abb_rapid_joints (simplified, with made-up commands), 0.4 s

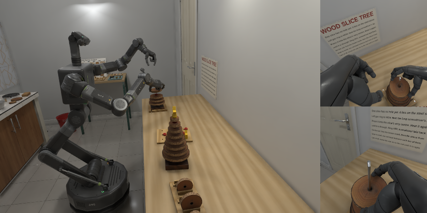R joints 61 11 -47 88 47 -63 51, 569 97 177, -6 60 -79, 96 24 11, 83, tips 15 -1 124, 23 92 127, 7 101 125, -10 43 56, -22 42 51. L joints 90 45 -47 90 80 -88 44, 551 200 364, -4 -40 -91, -100 9 0, 20, tips 15 -23 124, 15 -71 126, 7 -43 74, -10 -40 66, -21 -39 59. Torso joints 265. Base. Camera 490 -1504 628, 6 93 -35, 99 -9 -6
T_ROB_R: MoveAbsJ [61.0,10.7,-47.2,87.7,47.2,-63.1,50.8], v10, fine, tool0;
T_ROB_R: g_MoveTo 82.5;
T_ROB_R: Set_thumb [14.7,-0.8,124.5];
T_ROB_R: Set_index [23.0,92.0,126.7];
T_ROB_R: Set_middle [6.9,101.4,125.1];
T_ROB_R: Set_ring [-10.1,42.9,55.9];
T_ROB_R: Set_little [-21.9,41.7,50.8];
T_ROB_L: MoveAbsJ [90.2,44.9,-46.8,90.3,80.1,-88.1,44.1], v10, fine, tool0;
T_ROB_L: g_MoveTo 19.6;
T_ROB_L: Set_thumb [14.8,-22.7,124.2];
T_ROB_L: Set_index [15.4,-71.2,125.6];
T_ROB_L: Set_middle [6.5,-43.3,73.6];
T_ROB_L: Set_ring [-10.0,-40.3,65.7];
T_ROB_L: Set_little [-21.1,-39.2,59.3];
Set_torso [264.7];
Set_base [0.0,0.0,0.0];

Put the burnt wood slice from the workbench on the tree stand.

T_ROB_R: MoveAbsJ [58.9,10.9,-47.8,87.1,46.1,-60.9,49.9], v60, fine, tool0;
T_ROB_R: g_MoveTo 68.0;
T_ROB_R: Set_thumb [14.6,2.2,124.5];
T_ROB_R: Set_index [23.0,91.0,126.7];
T_ROB_R: Set_middle [7.0,98.4,125.1];
T_ROB_R: Set_ring [-10.2,43.1,55.9];
T_ROB_R: Set_little [-21.5,41.7,50.7];
T_ROB_L: MoveAbsJ [90.1,44.8,-46.8,90.3,80.1,-88.0,44.0], v10, fine, tool0;
T_ROB_L: g_MoveTo 19.7;
T_ROB_L: Set_thumb [15.0,-23.0,124.2];
T_ROB_L: Set_index [15.4,-71.1,125.5];
T_ROB_L: Set_middle [6.5,-43.4,73.8];
T_ROB_L: Set_ring [-10.1,-40.4,65.2];
T_ROB_L: Set_little [-21.6,-39.0,59.5];
